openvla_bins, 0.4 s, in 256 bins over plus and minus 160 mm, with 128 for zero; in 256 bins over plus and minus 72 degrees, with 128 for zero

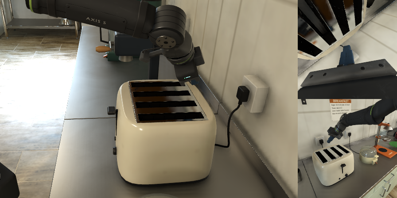R 122 -53 777, 37 43 82, -11 -86 50, 0. Camera 1455, 5 -88 -48

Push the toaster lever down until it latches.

37 120 115 92 112 137 0
